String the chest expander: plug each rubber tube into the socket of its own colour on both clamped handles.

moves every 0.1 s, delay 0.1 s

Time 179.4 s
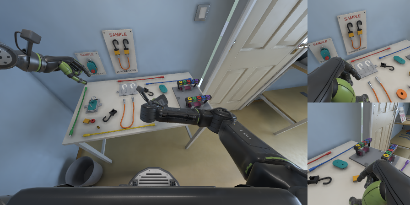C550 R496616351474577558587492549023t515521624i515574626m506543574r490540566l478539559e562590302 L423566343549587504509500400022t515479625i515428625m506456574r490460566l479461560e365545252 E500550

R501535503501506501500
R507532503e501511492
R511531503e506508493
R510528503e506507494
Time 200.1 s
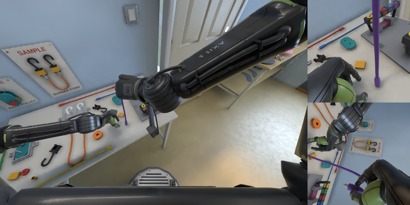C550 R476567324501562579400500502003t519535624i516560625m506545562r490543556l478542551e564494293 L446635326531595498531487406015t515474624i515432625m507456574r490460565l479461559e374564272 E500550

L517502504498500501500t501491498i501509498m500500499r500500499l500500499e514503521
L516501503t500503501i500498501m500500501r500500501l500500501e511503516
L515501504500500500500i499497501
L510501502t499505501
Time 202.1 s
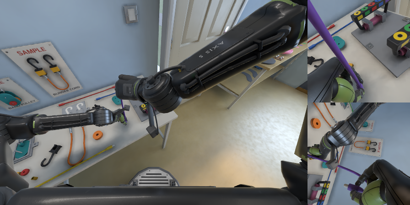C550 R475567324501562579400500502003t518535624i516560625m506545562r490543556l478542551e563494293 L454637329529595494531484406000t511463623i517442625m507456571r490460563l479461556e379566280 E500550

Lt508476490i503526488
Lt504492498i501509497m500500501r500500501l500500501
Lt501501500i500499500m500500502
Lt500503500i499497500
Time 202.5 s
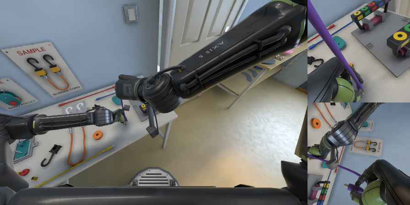C550 R475567324501562579400500502003t518535624i516560625m506545562r490543556l478542551e563494293 L454637329529595494531484406002t510465624i518440626m507456570r490460562l479461556e379566280 E500550

Lt500505500i499495500r500500501
Lt503507500i499494499m500500502r500500502l500500502
Lt504506501i499495500m500500503
Li499498500r500500502
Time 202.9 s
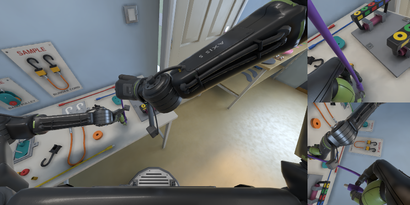C550 R475567324501562579400500502003t518535624i516560625m506545562r490543556l478542551e563494293 L454637329529595494531484406010t512471624i517435625m507456572r491460563l479461557e379566280 E500550

Li499500500r500500502l500500502
L500499499t501500500
L500498499m500500501
L500498499
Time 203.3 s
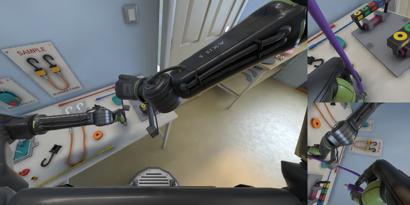C550 R475567324501562579400500502003t518535624i516560625m506545562r490543556l478542551e563494293 L453637329529595494531484406013t514473624i516434625m507456573r491460565l479461559e379566280 E500550

hold
hold
L499499500t501495500i500505500
L498498500
L499498500i500505500
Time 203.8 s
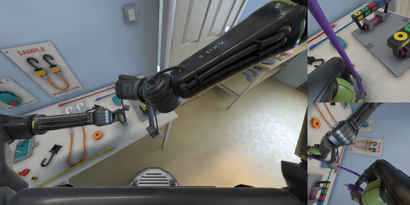C550 R475567324501562579400500502003t518535624i516560625m506545562r490543556l478542551e563494293 L453637329529595494531484406011t515472624i515435625m507456574r490460566l479461559e379566280 E500550

Lt500496500i500505500
Lt500496500i501505500
Lt500495498i501506498
Lt501483494i503518493m500500498r500499498l500500498
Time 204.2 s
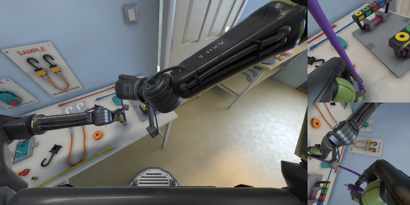C550 R475567324501562579400500502003t518535624i516560625m506545562r490543556l478542551e563494293 L453637329529595494531484406005t515468625i516440626m507456574r490460566l479461559e379566279 E500550

Lt503471487i505528486m500500497r500500497
Lt504467484i506531483m500500497l501500497
Lt505467484i507532483m500500497r500500497
Lt505468485m500500497r500500497l501499498
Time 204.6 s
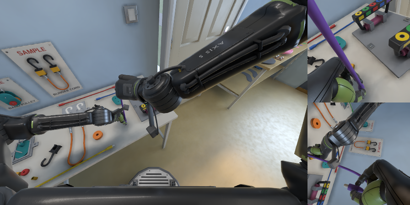C550 R475567324501562579400500502003t518535624i516560625m506545562r490543556l478542551e563494293 L453637329529595494531484406002t515466624i516442625m507456572r491460563l479461557e379566279 E500550

Lm500500497l501499498
R503499499 L501498500m500500497r499500497l500500498
R510499500500501500500 L503490505501500500500m500500497l500500498
R519500501 L505480513502500500500
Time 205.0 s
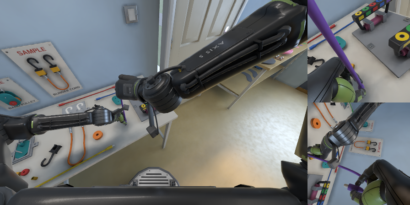C550 R476567324501562579400500502003t518535624i516560625m506545562r490543556l478542551e565494293 L453637330529595494531484406002t515466624i516442625m507456567r490460559l479460554e379565280 E500550

R528502504501502500500 L508469521503500499500m500500497r500499498l500499498
R534505507500502500500 L510461527504500498500
R533510512500502500500e529512500 L510456529504500498500e506482513
R528516516500502500500e524516504 L510456530505500499500m500499498r500499499l500499499e508481514
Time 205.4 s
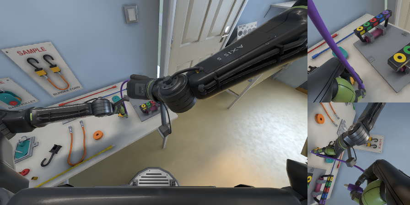C550 R488569327503562579400500504003t518535624i516560625m506545562r490543556l478542551e577498292 L456623340531595498531488406002t515466624i516442625m507456564r490459557l479459552e381560284 E500550

R521520519e518521508 L510458531505500499500
R516522521500501500500e514523510 L511463531504500498500
R513524522500501500500 L513469534504500498500r500499499
R511524522500501500500 L514477536504500499500
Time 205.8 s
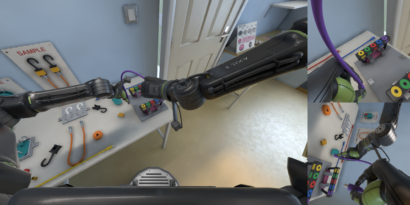C550 R495577335505562579400500506003t518535624i516560625m506545562r490543556l478542551e582505295 L459608352533594504531493405002t515466624i516442625m507455563r490458557l478458551e384555289 E500550

R510524523 L516488538503500499500
R509525522500501500500 L517495539502500499500
R509525522 L518501539502500499500e527501521
R509524522501501500500 L518503538
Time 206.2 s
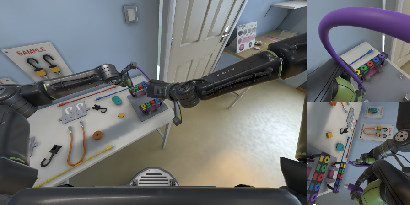C550 R500589346506562578400500507003t518535624i516560625m506545562r490543556l478542551e586518301 L467602371535594507530496405002t515466624i516442625m507455563r490458556l478458551e396554300 E500550

R509524522e502522508 L517504538502499500500
R509524521 L517503538502499500500
R508524522500501500500 L517504538503500500500
R508524521 L517504537
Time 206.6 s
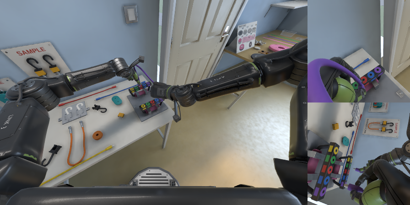C550 R503600356506561579400500508003t518535624i516560625m506545562r490543556l478542551e587528304 L474604388535593509531498405002t515466624i516442625m507455563r490458556l478458551e410556308 E500550

R507518517 L513504530502500499500
R505513512 L509502521
R502506506 L504501510
Lt505467484i507533482r499499500
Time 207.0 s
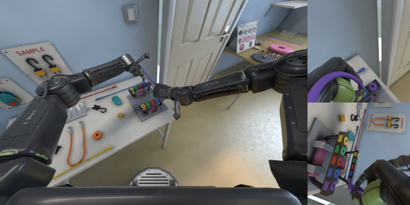C550 R505608363507562578400500509003t518535624i516560625m506545562r490543556l478542551e587534304 L479606400536593511530499405002t515466624i516442625m507455563r490458556l478458551e420557311 E500550

hold
hold
hold
hold
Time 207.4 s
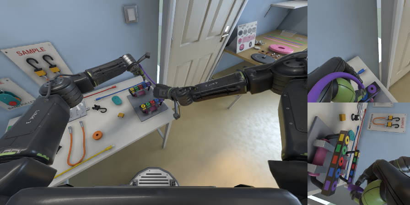C550 R505608363507561579400500509003t518535624i516560625m506545562r490543556l478542551e587534305 L480606400536593511530500405002t515466624i516442625m507455563r489457556l478458551e421557311 E500550

L499499499
L499499499
L499499499
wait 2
R503505500499500498500 L505503502501500500500
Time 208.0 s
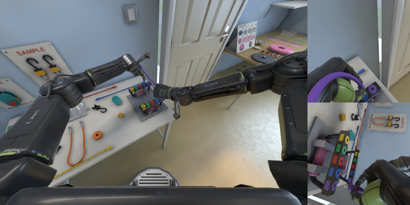C550 R505608363507561579400500509003t518535624i516560625m506545562r490543556l478542551e587534305 L479606400536593511530500405002t515466624i516442625m507455563r489457556l478458551e421557311 E500550

R505512501498500496500 L511508506502499500500
R504512500 L514510507502499500500
R502508499500500498500 L513509506502500499500
R501505499500500499500 L508508503
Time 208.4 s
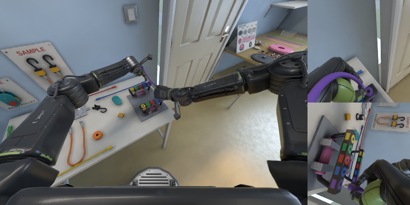C550 R507612363509563577400503509003t518535624i516560625m506545562r490543556l478542551e586535305 L484610403536592513531502405002t515466624i516442625m507455563r489457556l478458551e427560312 E500550

R499504499 L503506501501500500500
R499504499 L500505499
R500504499 L499505499e504500501
L499505499
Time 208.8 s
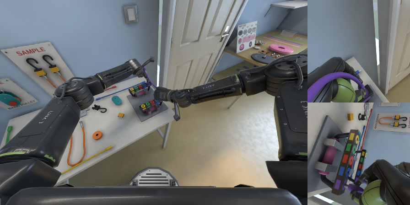C550 R507614363509563577400504509003t519535624i516560625m506545562r490543556l478542551e586537306 L485613404536592514531503405002t515466624i516442625m507455563r489457556l478458551e429561312 E500550

R501501499 L499506499
Rt499510496i501490497
Rt500512496i502489497
Rt500514495i502486496
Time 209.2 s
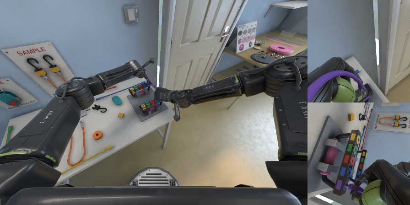C550 R507615364509562578400504509003t518535623i515560626m506545562r490543556l478542551e586537306 L485614405537592515531503405002t516466624i516442625m507455563r489457556l478458551e429561313 E500550

Rt500516494i503483494
Rt500518493i503481493
Rt501523491i504476490 L499503499
R500500500t502528487i506471486 L499504499t502468485i506532483
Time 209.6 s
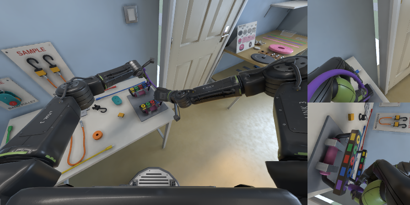C550 R507615364509562578400504509002t518536623i515560626m506545562r490543556l478542551e586538306 L485614405537592515531503405002t516466624i516442625m507455563r489457556l478458551e429561313 E500550

R500501501i504470485 L499506498
R501503501i502469484 L498508498
R501503500i505470485 L498509498
R501504500 Lt502469486i506531484
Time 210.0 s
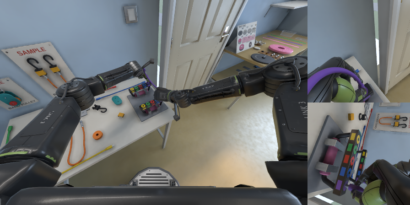C550 R507615364509562578400504509001t517537623i516560626m506545562r490543556l478542551e586538307 L485614405537592515531503405002t516465624i517442625m507455563r489457556l478458551e429562313 E500550

R502505501
hold
hold
R501504500
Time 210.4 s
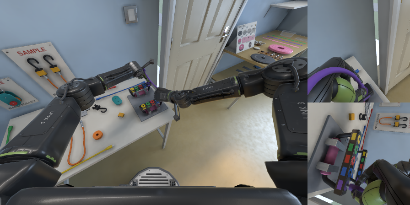C550 R507615365509562578400504509000t517537623i516560626m506545562r490543556l478542551e586539307 L485615405537592515531503405002t516465624i516442625m507455563r489457556l478458551e429562313 E500550

hold
Lt501475490i505526488
R501506500t504527487 L499503499t500490497i502510497
R502507500 L500500499t500501500i500499500
L500499500t500503500i499497500
L500498500t500504500i499496500
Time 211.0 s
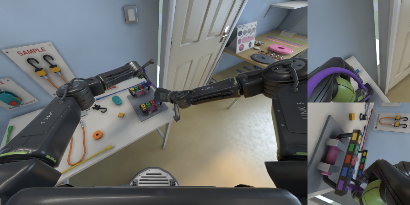C550 R507616365509562578400504509000t517537623i516560626m506545562r490543556l478542551e586539307 L485614405537592515531503405004t516467624i516440626m507455563r489457556l478458551e429562313 E500550

L500494499500500501500t500503500
L500490499500500502500t500502500i500498500
L500492499i500498500m500499503r500500503l500501503
Lt499501500m500501506r500501504
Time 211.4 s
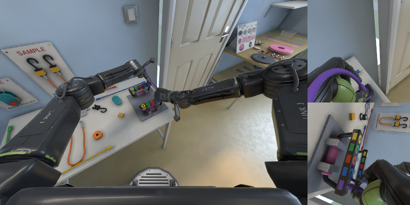C550 R507616364509562578400504509000t518537623i516560626m506545562r490543556l478542551e587539306 L485612405535593514531503405010t516471624i515436625m507455563r489457556l478458551e429560313 E500550

Lm500503506r501504505l501502506
Lm499501506r500502505
Rt504528486i506469485 Lt499497501i500505500m499500506r500501506l501501505
R501503499t505529485i507468484 L501500499499500500500
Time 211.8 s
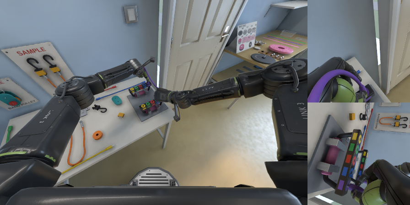C550 R507616364509562578400504509000t518537623i516560626m506545562r490543556l478542551e587539306 L485612405535593514531503405010t515471624i515435626m507457569r490460562l478461557e429560313 E500550

R500502499 Lt500496500i501506500m500500503
R500501499e495498502 Lt500494500i501506500
R499500499 Li501506500
L500500498t500495500i500501500
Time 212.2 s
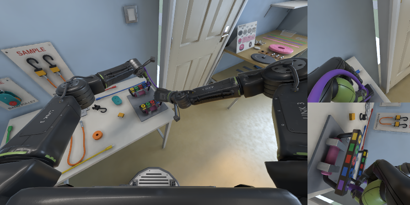C550 R507616364509562578400504509000t519537623i516560626m506545562r490543556l478542551e586538306 L485612405535593513531502405002t515466625i516441626m506456574r490460566l479461560e430560313 E500550

L500500498t501491497i502511496m500500499r500500499l500500499
Lt503480492i504522490m500500497r500500497l500500497
Lt504471485i506532483l501500497
L500501499t504467484i507534482m500500497r500500497
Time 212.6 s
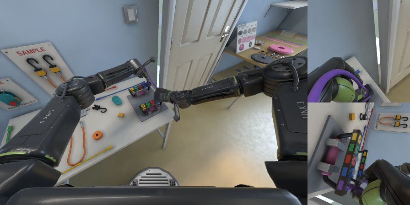C550 R507616364510563577400504509000t519537623i516560626m506545562r490543556l478542551e585538306 L485612404535593513531502405000t515465624i516443626m506456573r490460565l478461559e430560313 E500550

L499503499t504467484m500500497r500500497l501499497
L499505498t504466483i507534481m500500497
L499508498m500500497r500500497l500500498
Lm500500497r500499497l500500498
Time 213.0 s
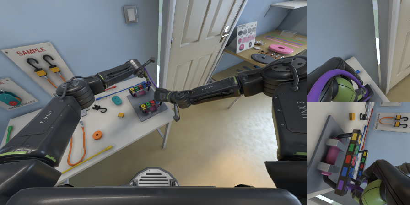C550 R507616364510562578400504509000t519537623i516560626m506545562r490543556l478542551e585538307 L485613405535593514531503405000t515464624i516444625m506456569r490460561l479460555e430561313 E500550

L499508498
L499508498499500500500m500500497r500499498l500499498
hold
Lm500500497r500499498l500499498
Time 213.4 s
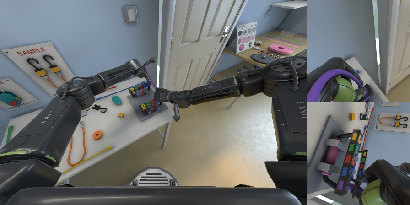C550 R507616364510562578400504509000t519537623i516560626m506545562r490543556l478542551e585538307 L486613405535592514531503405000t515464624i516444626m506456566r490459558l478460553e430561313 E500550

L498510498
L498512498
L498515497m500499499r499498499l500499500
L498517497
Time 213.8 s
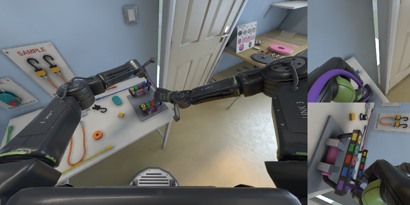C550 R507616364510562578400504509000t519537623i516560626m506545562r490543556l478542551e585538307 L485613405536592514530503405000t515464624i517444626m506456563r490458556l478459551e430561313 E500550

L498519497
L498519497
Rt502529486i507468483
hold
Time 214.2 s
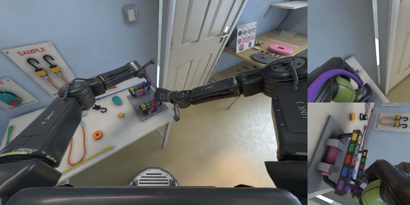C550 R507616365510562578400504509000t519537623i516560626m506545562r490543556l478542551e585538307 L486614405536592515530504405000t515463624i517444626m506455563r489457556l478458551e430562313 E500550

L497517497
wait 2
L497514497
L498510497
L498506498
R500500500 L498502498
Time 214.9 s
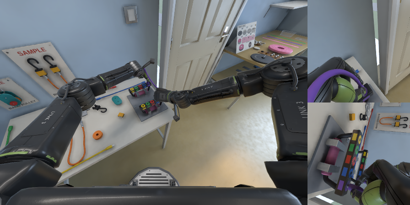C550 R507616364509562577400504509000t519537623i516560625m506545562r490543556l478542551e585538307 L485614405536592514530503405000t515463624i517444626m506455563r489457556l478458551e430562313 E500550

L498498498
L498495499
L499495499
hold
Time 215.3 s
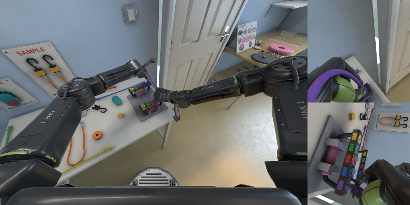C550 R507616364509563577400504509000t519537623i516560625m506545562r490543556l478542551e585538306 L485614404535593513531502405000t515464624i517444626m506455563r489457556l478458551e430561313 E500550

L498495498t504468485i506532482
Lt503476490i505525488m500500499l500500499
Lt502482494i503519492
Rt501523490i505473488 Lt503480493i504521491
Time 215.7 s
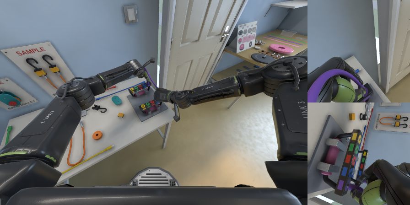C550 R507616364510563577400504509000t519537623i516560625m506545562r490543556l478542551e586538306 L485614404535593513531502405000t515464624i516444626m507455562r489457556l478458551e429561312 E500550

Rt500509497i502489497 Lt502486495i503515494m500500502r500501501l501500501
Rt500499500i500501500 Lt501498498i500501498m500501504r501502506l501501503
Rt500497500i499503500 Lt500508500i499491500m500501506r501504507l501502505
Rt500496500i499504500 Lt501509500i499489500m500501510r500502508l501502507
Rt499491500i500507499m500500502r500499502l500499501 Lt500510501i499489501
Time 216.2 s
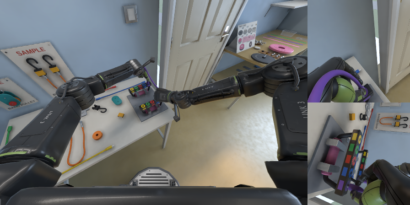C550 R507616363510563577400504509004t519535623i515562626m506545562r490543556l478542551e586538306 L485613404535593514531502405002t515466624i516442625m507456566r490459561l478459553e429561312 E500550

Rt498492501m500499507r500498506l501498505 Lt500504500i499496500r500499503l500501504
Rt497494501i500503500m500499505r500498504l500499504 Lt500501500i500499500
Rm500499508r500497504l501498504 Lr500500501
Rr500498504l501498503
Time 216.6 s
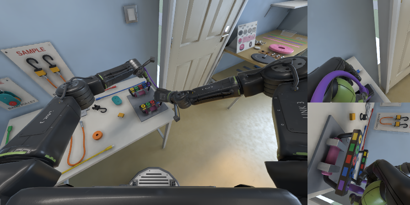C550 R507616364510563577400504509015t517526624i515569625m506544568r490541560l478540555e586538306 L485613404535593513531502405015t515474624i515432625m507456574r490460566l478461559e429561312 E500550

Rm500500505l501499503
hold
R499498497r500500502 L499499498
R498496488r500501501l500500501 L494497497
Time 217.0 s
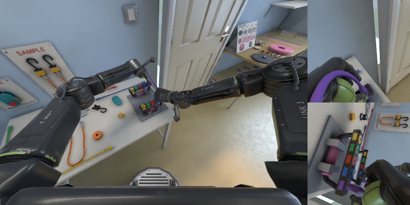C550 R507616364510563577400504509016t515525624i515569626m507543574r490539564l479538558e586538306 L485613404535593513531502405015t515474624i515432626m507456574r490460566l478461560e429561312 E500550

R499492480r500501501 L488495495e489495499
R510484482497502502500e517492490 L484493494
R524476491494505504500r500500501e528486482 L485493493
R535470502491506506500e528475477 L488493487
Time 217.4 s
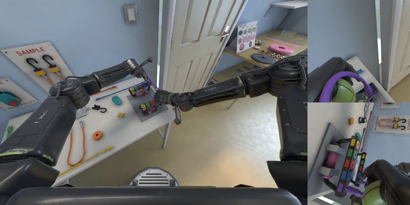C550 R510612357510565575401503511016t515525624i515569626m507543574r491540565l479539559e593534302 L480611403535593513531502405015t515474624i515432626m507456574r490460566l478461560e423559311 E500550

R540468509490507506500 L493493480
R542468512489508506500 L500494473
R541469511489507507500 L508496469
R531475507492506506500 L509497474
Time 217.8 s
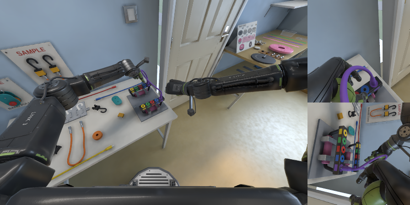C550 R527599361511576564402496522016t515525624i515568626m507543574r491540566l479538559e601519291 L479609394535593514531502405015t515474624i515432626m507456574r490460566l478461560e414558309 E500550

R520483503494505503500 L507498483
R513489500495503502500e497485493 L504499488
R512489501496503502500e504494492 L503499489
R513490500496503502500e507498492 L504498488
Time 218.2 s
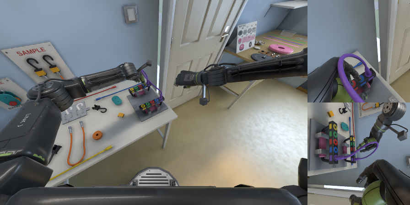C550 R536592363510582556404493528016t515525624i515568626m507543574r491540566l479538559e602512286 L481609387535593513531502405015t515474624i515432626m507456574r490460566l478461560e412559308 E500550

R513489499495503502500e506498492 L504497488
R514488497494504503500e508499491 L505498486
R514486496493505504500e514505488 L506498483
R515484494493505505500 L507497481
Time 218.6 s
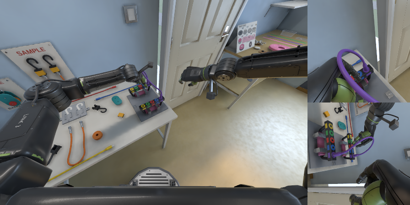C550 R542588363510586550406491533016t515525624i515568626m507543574r491540566l479538559e604511282 L483608382535593513531502405015t515474624i515432626m507456574r490460566l478461560e411559307 E500550

R517484493492505505500 L508498479
R522480491490507506500e524525484 L511498476e499498501
R524478490488508507500e522525483 L514499473
R516485492492505505500e512515490 L517501474
